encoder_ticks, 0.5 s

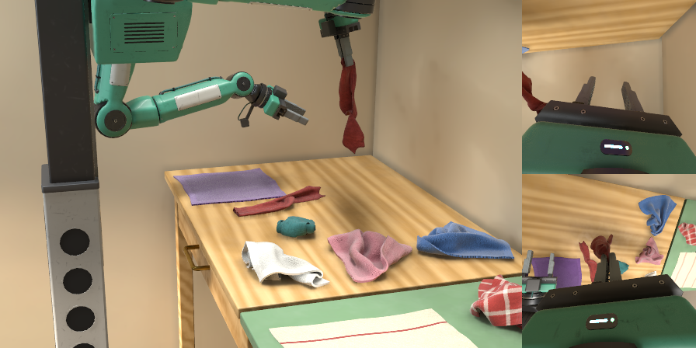R joints 83 0 -88 80 69 -97 63, 597 103 534, 21 -15 -97, 27 -94 21, 3. L joints -14 0 10 115 19 -41 147, 543 305 348, 88 -5 -46, 17 96 22, 51. Torso joints 884. Base. Camera -136 -1748 846, 25 92 -30, 97 -26 0
2990,2045,1045,2961,2831,944,2759,3,1890,2050,2160,3358,2263,1585,3725,51,884,0,0,2048

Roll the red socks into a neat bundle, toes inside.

2997,2045,1036,2959,2843,952,2618,4,1890,2050,2160,3358,2263,1585,3725,51,884,0,0,2048
